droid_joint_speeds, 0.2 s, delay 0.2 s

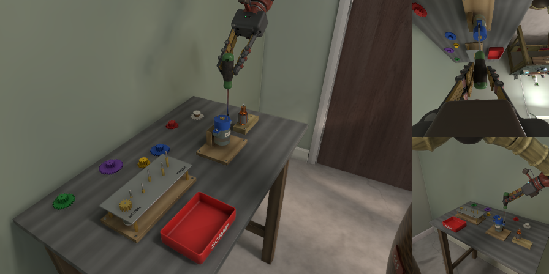R joints 48 50 17 52 42 93 47, 615 -372 260, 21 75 -63, -96 27 -1, 33. Torso joints 260. Camera 440 419 550, 26 -80 -55, -96 -29 -3

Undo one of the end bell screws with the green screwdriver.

[-0.02, 0.01, 0.00, -0.01, -0.05, -0.03, 0.01, 1.00, 0.000]
